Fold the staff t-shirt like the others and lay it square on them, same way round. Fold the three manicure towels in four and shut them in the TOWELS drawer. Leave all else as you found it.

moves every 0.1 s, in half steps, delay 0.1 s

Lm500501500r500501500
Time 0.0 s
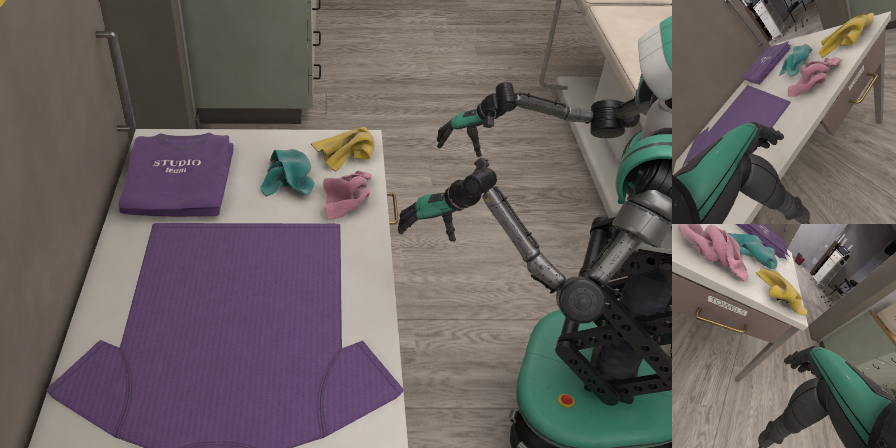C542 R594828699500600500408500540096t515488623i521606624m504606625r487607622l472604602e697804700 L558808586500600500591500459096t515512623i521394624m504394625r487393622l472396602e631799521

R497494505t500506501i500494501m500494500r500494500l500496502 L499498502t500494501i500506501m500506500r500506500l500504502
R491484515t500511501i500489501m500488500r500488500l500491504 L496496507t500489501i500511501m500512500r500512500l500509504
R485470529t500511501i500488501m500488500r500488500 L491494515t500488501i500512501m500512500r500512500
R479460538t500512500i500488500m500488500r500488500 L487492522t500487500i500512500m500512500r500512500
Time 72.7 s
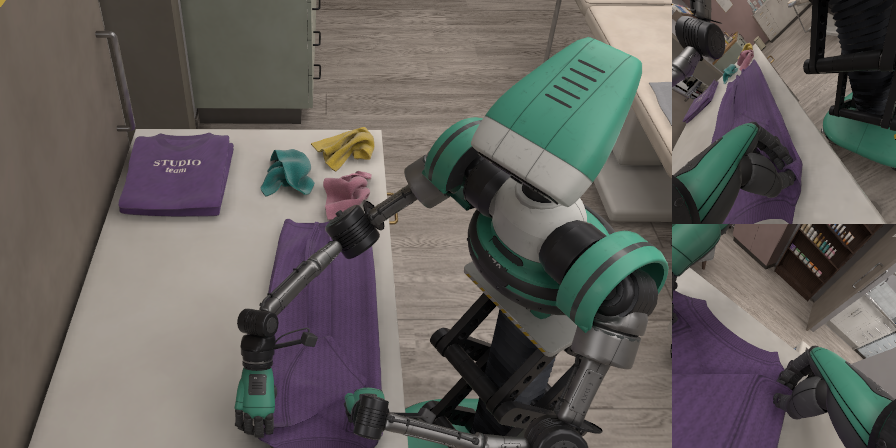C542 R465831466500600500499500400002t514537625i521554625m504554626r487552622l472557609e510784558 L519831465499600500499500400006t515465625i521445625m504444625r487448622l472441610e597794429

Ri500494498m500493499l500495500 Lt500492499i500505499m500505500l500506500
Rt501513496i499493497m500495497l500495500 Lt500492499i500506499l501505500
Rt503529488i498487494m500493495 Lt501497499i500502500m500505500l501504500
Rt506542478i497480490m501489493 Lt501487496i500506498m500503499
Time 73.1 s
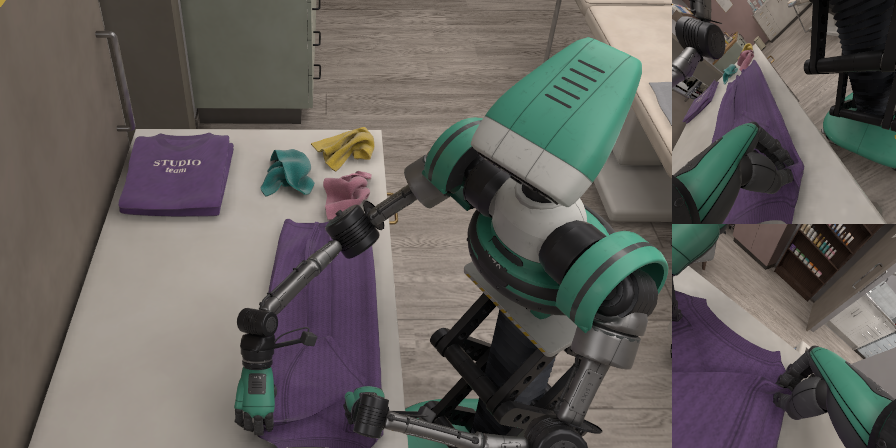C542 R465831467500600500499500400000t515537625i522550625m504551626r487547622l472551609e510784558 L519831466499600500499500400001t514464626i521448626m504448626r487453622l472448609e596794429

Rt506543476i498477488m501487493 Lt503470488i499514494m501507496
Lt506456478i498521490m501511494
R500506500t506541476 Lt507453474i497522488m501512493
Ri497475488 Lt506453474m501513493
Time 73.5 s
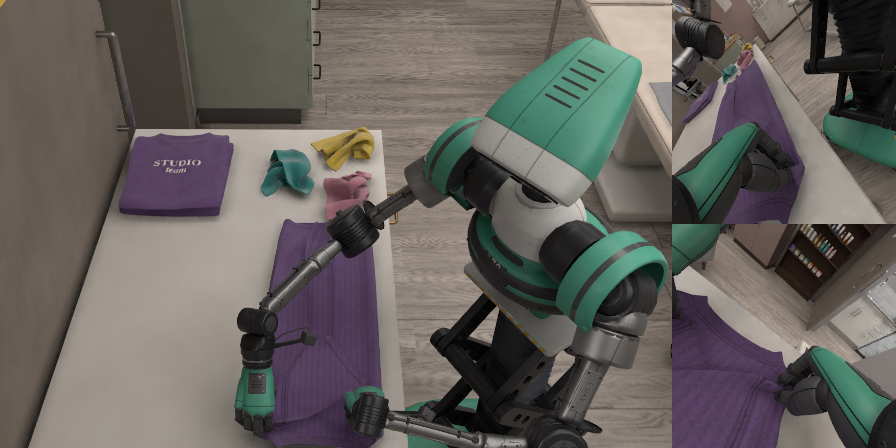C542 R465831467500600500499500400000t514541624i521553626m503551626r487547622l472549609e510784558 L519831466499600500498500400000t515464626i521450625m504449625r487453622l473451609e596794429

Rt507541476r500501500
R498500500 L500502498
R498494500m503487493 L501494498
R498482500i496474487 L501482498501498498500
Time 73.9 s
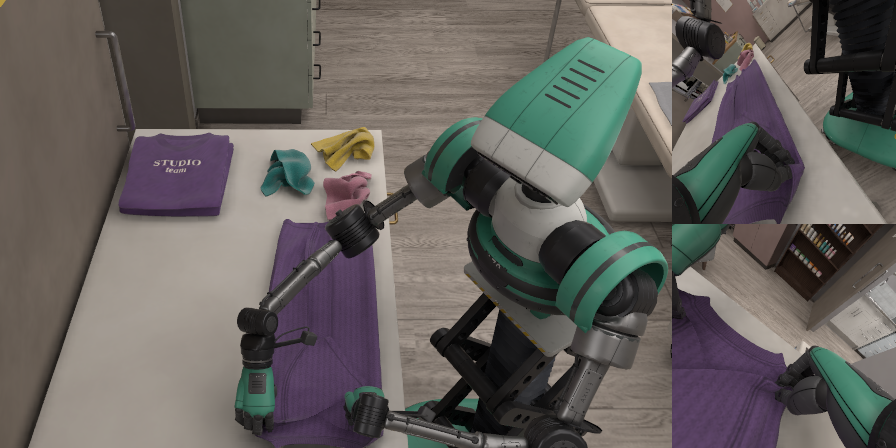C542 R465831467500600500499500400000t514542624i522553626m502551626r488546621l472549609e510784559 L519831465499600500499500400000t516461625i522448626m505451625r487453622l473451609e596794429

R499470502 L500468500
R500462506496500499500 L500460502498500499500
R500462508 L501460504496500499500
R501464510496502499500 L500464508496500499500
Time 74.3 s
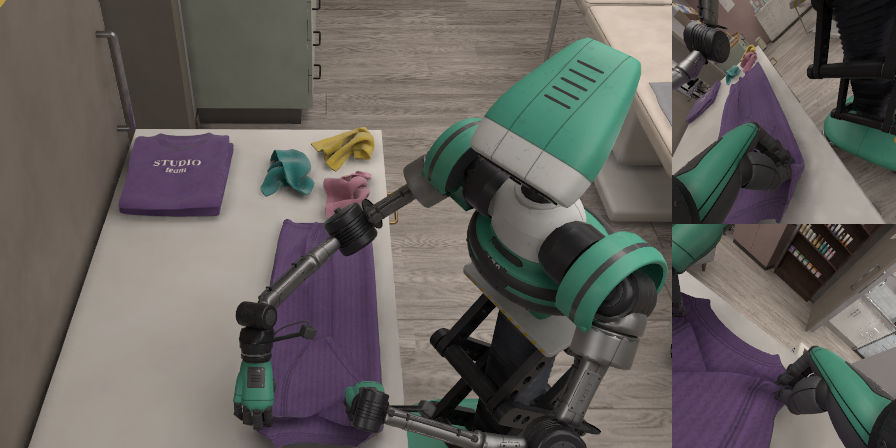C542 R465825467500600499499499400000t515542624i522553626m504551626r488547621l472549609e509783560 L519825465500600500499500400000t516460625i522448626m505450625r487453622l473451609e595793428

R499462511494500500500 L499464511496500499500
R499464513494500500500 L500464515494500500500
R500464515496500501500 L500464516494500500500
R502468514496500499500 L500468516
